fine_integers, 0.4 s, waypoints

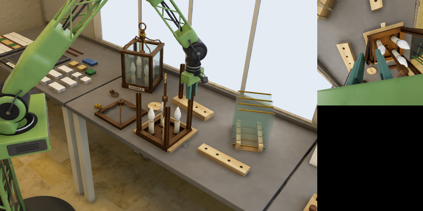R 823 -67 207, 1 0 -100, -85 -52 0, 30. Base. Camera 258 -1290 1029, 27 80 -54, 95 -31 2
82347,-6658,20740,-27357,15387,-71,2966,0,0,0

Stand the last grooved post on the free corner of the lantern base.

82563,-5552,25414,-27286,15507,-78,3566,-11,16,2
